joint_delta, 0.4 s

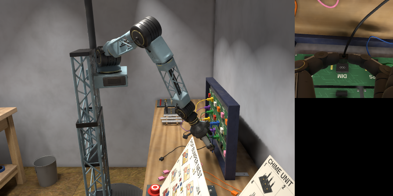R joints 65 69 27 110 1 -17 -143, 624 -385 94, 53 -6 -85, 13 99 2, 14, tips 0 -20 157, 30 120 161, 0 17 159, -30 121 159. Torso joints 810. Base. Camera 186 -1568 753, 7 96 -28, 100 -9 -5

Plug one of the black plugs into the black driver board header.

R494498506482499523509486t500509495i500500500m500486492r500500500 B500500500
